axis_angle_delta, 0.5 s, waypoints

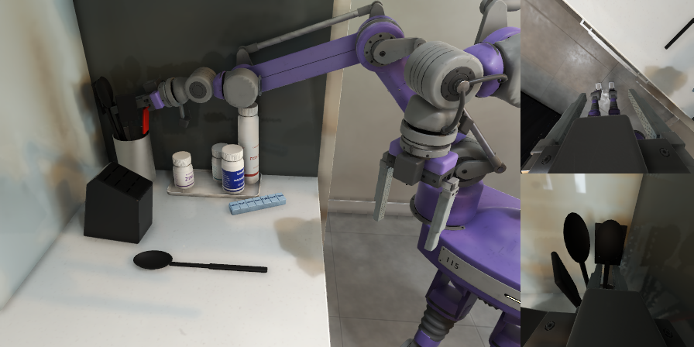R 538 -815 218, 61 -73 -31, -77 -64 -1, 19. L 409 -65 226, 0 0 -100, 0 -100 0, 80. Camera 892 159 621, -55 -65 -53, -76 65 0

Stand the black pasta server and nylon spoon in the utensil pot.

right position: -5.4 8.3 4.9; rotation: 1.00 0.05 0.00 0.7
left position: 0.0 0.0 0.0
